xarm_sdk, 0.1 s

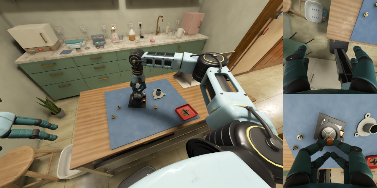R 530 -234 148, 0 0 -100, -20 -98 0, 12, tips 19 -14 131, 19 14 131, -19 8 131, -19 -5 131. L 352 214 295, 0 0 -100, 0 -100 0, 112, tips 19 66 131, 19 -66 131, -19 -66 131, -19 66 131. Base. Head -28 47. Camera 125 -37 584, 60 -33 -73, -47 -88 0
right.set_servo_cartesian([529.6, -233.7, 148.0, 179.8, -0.1, -11.6])
right.set_gripper_position(91)
right.move_thumb(18.8, -13.9, 130.8)
right.move_index(18.6, 14.3, 131.0)
right.move_middle(-18.6, 7.6, 130.6)
right.move_ring(-18.6, -5.1, 130.9)
left.set_servo_cartesian([352.5, 213.6, 295.5, -180.0, 0.1, 0.0])
left.set_gripper_position(850)
left.move_thumb(18.6, 66.1, 131.0)
left.move_index(18.6, -66.1, 131.1)
left.move_middle(-18.6, -66.1, 131.1)
left.move_ring(-18.6, 66.1, 131.0)
base.move(0.0, 0.0, 0.0)
head.move(-28.3, 46.5)

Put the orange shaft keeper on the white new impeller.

right.set_servo_cartesian([531.0, -229.0, 144.4, 180.1, -0.3, -11.6])
right.set_gripper_position(0)
right.move_thumb(18.8, -11.0, 129.9)
right.move_index(18.6, 9.8, 129.8)
right.move_middle(-18.6, 3.2, 128.7)
right.move_ring(-18.6, 0.0, 128.8)
left.set_servo_cartesian([352.4, 213.2, 295.5, -180.0, 0.1, 0.0])
base.move(0.0, -0.1, 0.0)
head.move(-28.2, 46.5)
